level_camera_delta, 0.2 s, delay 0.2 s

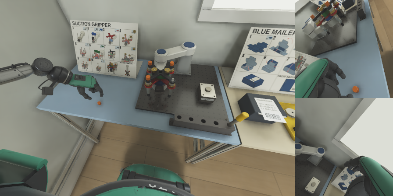R 289 -20 288, 1 100 0, 19 0 98, 96, tips 15 -12 123, 21 106 124, 4 106 125, -13 107 122, -28 104 102. L -273 425 336, 0 100 0, -95 0 -32, 25, tips 15 -19 124, 15 -74 126, 7 -43 74, -9 -40 66, -21 -39 59. Base. Head 11 45. Camera 478, -2 80 60, 100 3 0

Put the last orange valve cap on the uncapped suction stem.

R500500500 L499526500500500500499t500500500i500500500m500500500r500500500l500500500 B500500500
